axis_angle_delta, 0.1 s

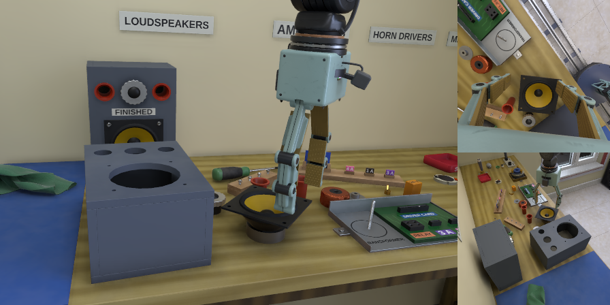R 423 -647 96, 0 0 -100, -69 72 0, 129. Camera -162 -335 369, 91 -27 -31, -27 -96 5

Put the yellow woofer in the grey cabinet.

position: 0.7 2.2 0.7; rotation: 0.24 0.30 0.92 0.6; gripper: 14.1
